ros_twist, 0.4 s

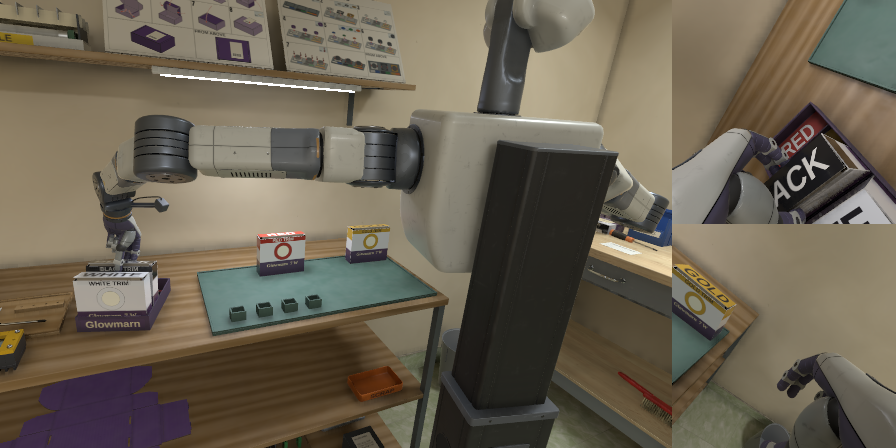R 517 -259 226, 9 2 -100, 96 26 9, 55, tips 15 11 124, 23 82 125, 6 82 126, -10 40 66, -21 39 60. L 357 750 130, -29 17 -94, -95 3 30, 40, tips 15 -19 124, 23 -74 125, 6 -74 125, -10 -43 56, -22 -41 51. Camera -603 414 564, 93 -19 -31, -18 -98 7

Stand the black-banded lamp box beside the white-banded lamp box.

right_twist: {linear: {x: 0.000, y: 0.000, z: 0.000}, angular: {x: 0.00, y: 0.00, z: 0.00}}
right_gripper: {position: 0.055}
right_thumb: {thumb_x: 0.000, thumb_y: 0.000, thumb_z: 0.000}
right_index: {index_x: 0.000, index_y: 0.000, index_z: 0.000}
right_middle: {middle_x: 0.000, middle_y: 0.000, middle_z: 0.000}
right_ring: {ring_x: 0.000, ring_y: 0.000, ring_z: 0.000}
right_little: {little_x: 0.000, little_y: 0.000, little_z: 0.000}
left_twist: {linear: {x: 0.002, y: 0.000, z: -0.006}, angular: {x: 0.00, y: 0.00, z: 0.00}}
left_gripper: {position: 0.025}
left_thumb: {thumb_x: -0.001, thumb_y: 0.009, thumb_z: 0.004}
left_index: {index_x: 0.001, index_y: -0.006, index_z: 0.002}
left_middle: {middle_x: 0.000, middle_y: -0.004, middle_z: 0.001}
left_ring: {ring_x: 0.000, ring_y: 0.000, ring_z: 0.000}
left_little: {little_x: 0.000, little_y: 0.000, little_z: 0.000}
